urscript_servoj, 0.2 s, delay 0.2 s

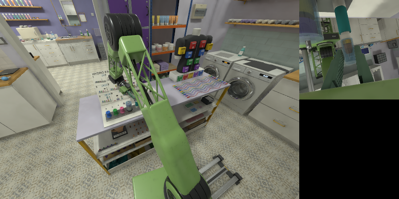R joints -17 40 102 -19 95 -14, 663 106 982, -66 -55 -51, 64 -77 -1, 24. Torso joints 564. Base. Head -16 40. Camera 22 172 1495, 74 -21 -64, -27 -96 0
servoj([-0.3036, 0.7006, 1.7824, -0.3346, 1.6521, -0.2429])
rq_move(197)
set_torso([0.564])
set_base([0.000, 0.000, 0.0000])
set_head([-0.2729, 0.6967])

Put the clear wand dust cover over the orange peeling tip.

servoj([-0.3026, 0.7044, 1.7816, -0.3352, 1.6489, -0.2426])
rq_move(201)
set_head([-0.2740, 0.6968])
